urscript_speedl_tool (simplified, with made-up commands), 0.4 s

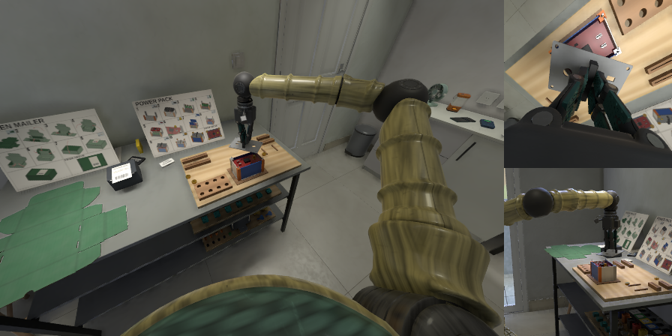R -28 425 676, 0 100 0, -94 0 34, 12. Camera 618, 0 67 74, 100 0 0

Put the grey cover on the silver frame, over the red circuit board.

speedl(in_tool([0.032, -0.016, 0.015, 0.00, 0.00, -0.72]), a=5)
rq_move(255)
